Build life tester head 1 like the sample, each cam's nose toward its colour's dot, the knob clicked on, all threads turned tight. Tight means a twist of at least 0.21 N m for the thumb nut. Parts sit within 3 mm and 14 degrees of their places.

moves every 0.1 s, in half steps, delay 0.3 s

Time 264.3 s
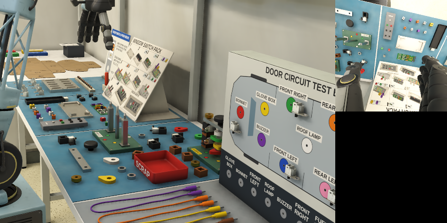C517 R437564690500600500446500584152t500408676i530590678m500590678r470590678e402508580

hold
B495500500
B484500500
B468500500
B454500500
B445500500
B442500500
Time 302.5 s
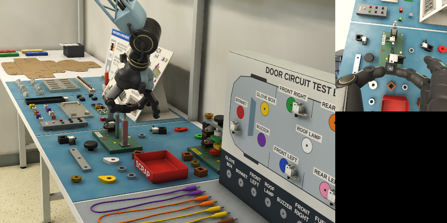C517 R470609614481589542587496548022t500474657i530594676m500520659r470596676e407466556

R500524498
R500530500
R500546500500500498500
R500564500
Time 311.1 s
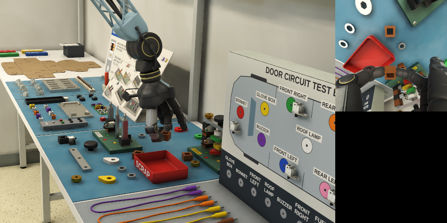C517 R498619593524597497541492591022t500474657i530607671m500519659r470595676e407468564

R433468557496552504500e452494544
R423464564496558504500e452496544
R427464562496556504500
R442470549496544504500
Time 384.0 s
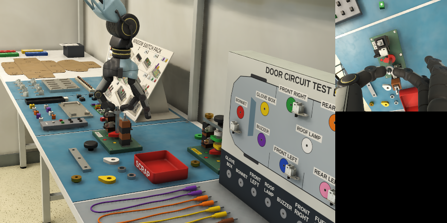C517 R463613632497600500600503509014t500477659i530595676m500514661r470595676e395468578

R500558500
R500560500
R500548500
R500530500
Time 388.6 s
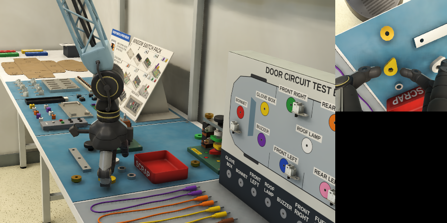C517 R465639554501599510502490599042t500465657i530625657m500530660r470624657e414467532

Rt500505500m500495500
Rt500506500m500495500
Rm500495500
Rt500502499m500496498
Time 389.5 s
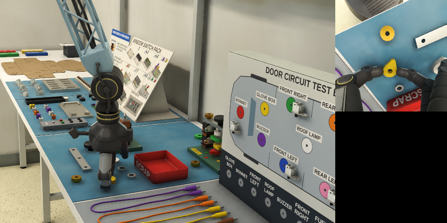C517 R465639554501599510502490599029t500469658i530623658m500522659r470622659e414467532

R500500500i500498501r500498502
R500492500i500497503
R500480502
R498466510500494500500t500504498i500496503m500493498r500498501
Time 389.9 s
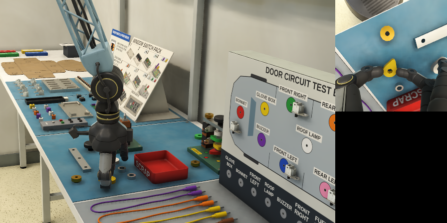C517 R464639554501599510502490599029t500470658i530620661m500522659r470618663e414467531

R499456524500484500500t500505498i500499500m500492497r500498501
R499450556500464500500i500501499m500491497r500497502
R498450586502444502500t500506498i500497502m500490496r500498502
R497452606504432502500
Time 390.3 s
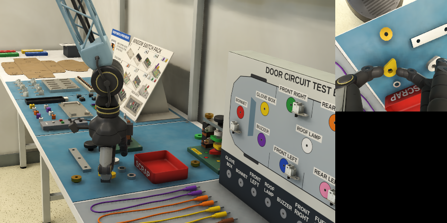C517 R464633556500599510497490599028t500470658i530616664m500522661r470616664e408464532

R497452610504428502500t500507497i500495504m500489494r500497502e493498520
R497452612504426502500i500496503m500488494r500498501e499500524
R495452614504426502500
R497454612504428504500t500508497m500486493r500497502
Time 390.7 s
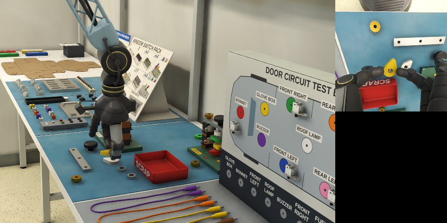C517 R464623576495599511453488588028t500471658i530613666m500522661r470614666e405462535

R497454614504428504500
R497456616504428504500t500509496i500498501m500485492r500496503
R497456614504428504500
R495466608502430504500t500510496i500497502m500483491r500497502
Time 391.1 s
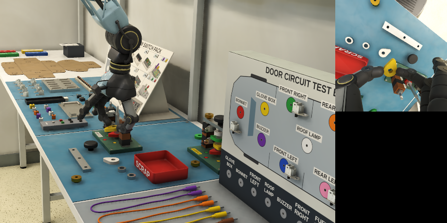C517 R462613600488599508415486551028t500471658i530611668m500522661r470610668e407464540

R497476600502436504500t500511495i500496502
R496486578502450504500i500495503m500482490r500498501
R499492554502466502500t500512495m500481490r500498501
R500496534500478500500i500497502m500480489r500497501
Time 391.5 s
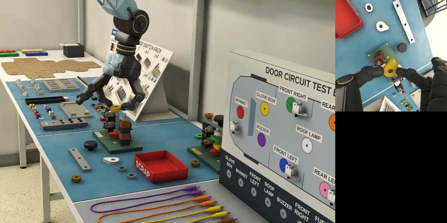C517 R461605622483599502402483503028t500471658i530608669m500522661r470607670e415469547

R499498522500488500500t500513494i500497502r500496502
R498500510i500497502m500479488r500496502
R500500502502498500500
Rt500514493i500498501m500477487r500497502
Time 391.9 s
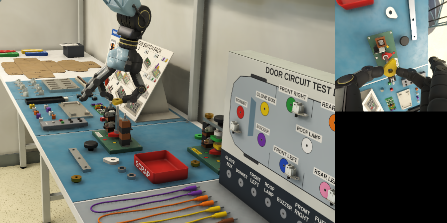C517 R461604631482598498403482484028t500471658i530604672m500522661r470604672e419473552

hold
Rt500515493i500498501m500476486r500496502
Ri500497501m500475485
hold
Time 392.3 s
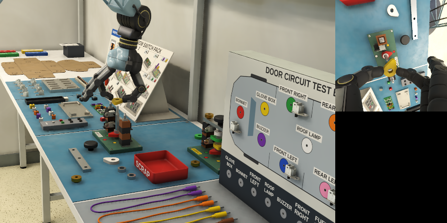C517 R461604632482598499403482483028t500471658i530601674m500522661r470601673e420473552

Rt500516492i500497501r500497501
R500502498498500500500i500497501
R502512496494498500500
R504524496490496500500
R504534498
R502538498
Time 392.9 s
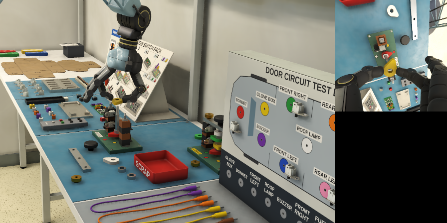C517 R461605631482598497403482483028t500471658i530596675m500522661r470595676e420473552

R500534498
R498528500
R498528500
R500534500
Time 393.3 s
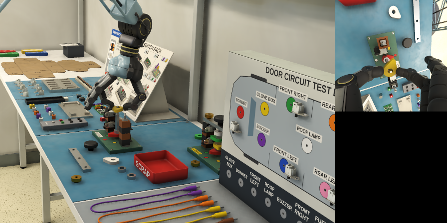C517 R462612630482598494403481483028t500471658i530595676m500522661r470595676e424477555

R502548498
R502560498
R500552498
R500534498500500500500
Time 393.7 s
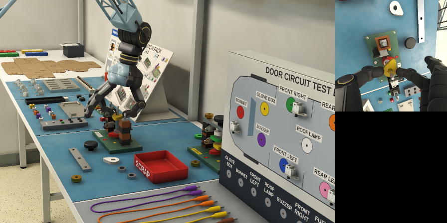C517 R461620631482598494403481482027t500471658i530595676m500522661r470595676e427480557

R500514498
hold
hold
Rt500515493i500499501r500499501
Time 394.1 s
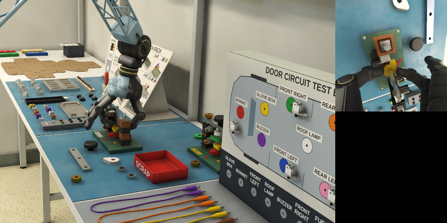C517 R461627631481598494403481482027t500471658i530595676m500522661r470595676e431484559

Rt500507497m500487494
Rt500499500i500500499m500499500r500500499
Ri500500499m500501500r500500499
Ri500501499r500501499
Rt500498500i500501500m500502499r500501500
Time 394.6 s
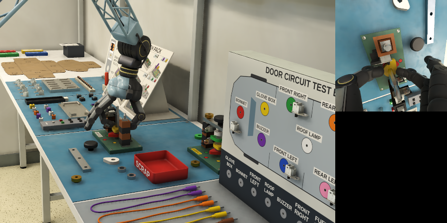C517 R461627631482598494403481482027t500471658i530595676m500522661r470595676e431484559

Rt500497500m500502500
Rt500494500i500504499m500506500r500504499
Rt500493500i500516492m500510499r500514492
Rt500495500i500520488r500517490
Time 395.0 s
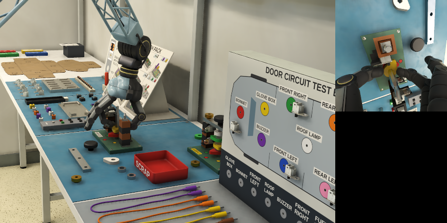C517 R461628631482598494403481482031t500469658i530596675m500523661r470596675e431484559

Rt500498500i500518489m500505499r500516490
Rt500501500i500514490r500514491
Ri500510492r500511492
R500492500r500509493
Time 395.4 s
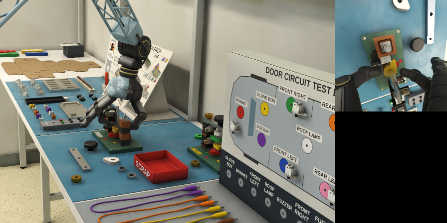C517 R461628631482598494403481482045t500464658i530614666m500532660r470611667e431484559

R500482500i500504496
R500470500i500504496r500504497
R500460500
R501438486500512500500i500503497
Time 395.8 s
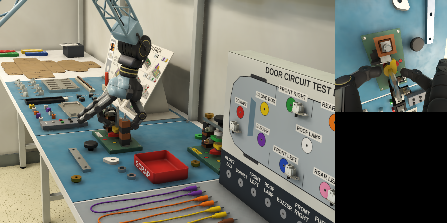C517 R461626631482598494403481482044t500465658i530621660m500532660r470623659e430483559

R506412468500530500500
R509410436500554498500
R516432409500580496500i500503497
R517464391500596496500
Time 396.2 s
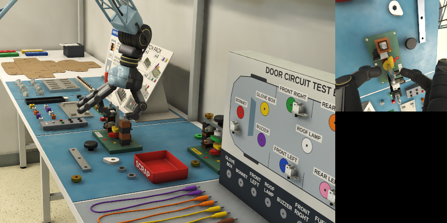C517 R462613628481598496402481492044t500465658i530620661m500532660r470625657e423476553

R519490387500600496500
R519508387500600496500i500503497
R519516389498600494500
R517528391496598496500i500503497
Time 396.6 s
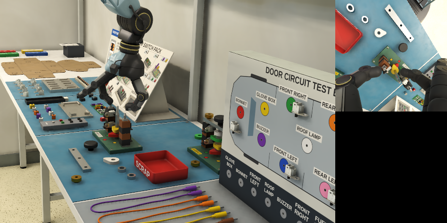C517 R466604607486599507416484552044t500465658i530619662m500532660r470625657e408464542

R515546395494596496500i500506494
R514570411496580498500i500507494
R509592434496560498500
R506592456496538498500
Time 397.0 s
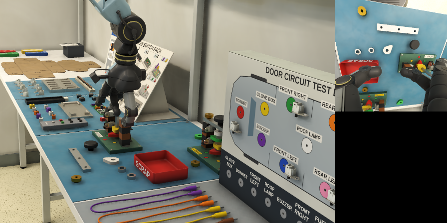C517 R470610585496599512472487595044t500465658i530618663m500532660r470625657e400460538

R503574474496524498500
R501548486498514498500
R502530492
R502516496500502500500
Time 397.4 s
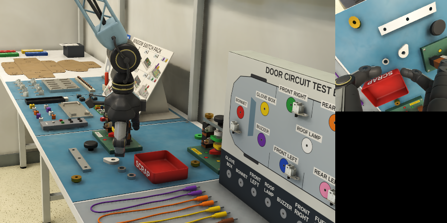C517 R471628574500599511505489599044t500465658i530624658m500532660r470625657e409465539

R500506498
hold
hold
hold
